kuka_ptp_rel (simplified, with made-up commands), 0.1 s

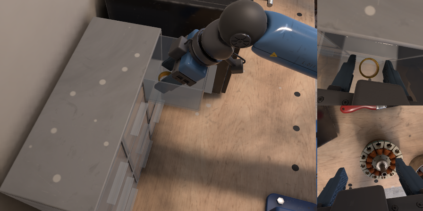R joints 20 49 65 0 -114 -20, 646 -423 164, 0 0 -100, 0 -100 0, 94. L joints 3 59 50 2 -74 -3, 849 250 227, 57 0 -82, 0 -100 0, 54. Torso joints 716. Camera 755 611 737, 15 -48 -87, -97 -26 -3

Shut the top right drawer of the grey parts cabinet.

L: PTP_REL {A1 0.00, A2 0.02, A3 -0.05, A4 0.00, A5 0.02, A6 0.00}
